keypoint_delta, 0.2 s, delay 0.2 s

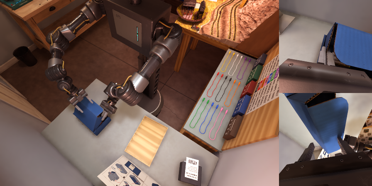R -383 882 388, 35 88 -32, 62 4 78, 77. L -289 969 332, -51 54 -67, -81 -3 59, 2. Base. Camera 1088, -2 88 48, 100 3 0

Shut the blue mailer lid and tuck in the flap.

R505525505495491497475506473 L499499499505500497498500503 B500500500
